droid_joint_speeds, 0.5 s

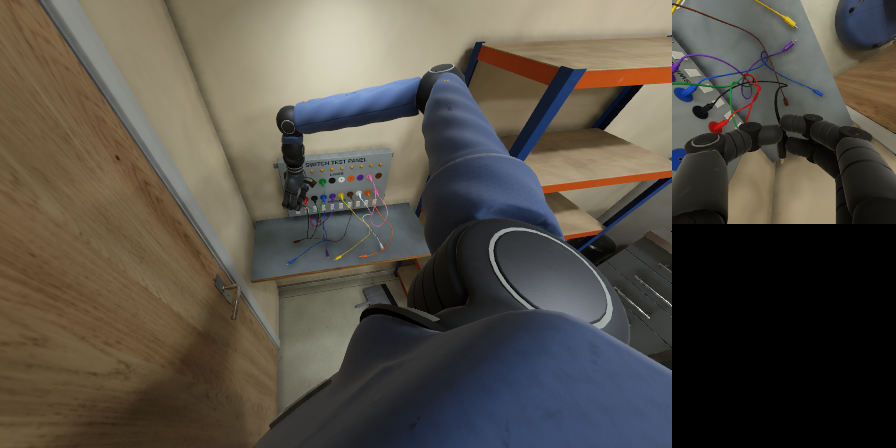R joints 97 60 -110 102 -72 -1 21, 744 -449 272, 6 3 -100, -36 93 1, 0, tips 0 -14 159, 15 4 161, -15 13 161. Torso joints 922. Base. Head -44 46. Camera 115 -64 918, 49 -48 -73, -70 -72 0

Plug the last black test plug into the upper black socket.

[0.01, 0.33, 0.08, -0.02, -0.10, 0.02, 1.06, 1.00, 0.000, 0.004, -0.001, 0.000, -0.003, -0.003, 0.000, -0.003, -0.001, 0.011, 0.000, 0.000, 0.000, 0.00, 0.00]
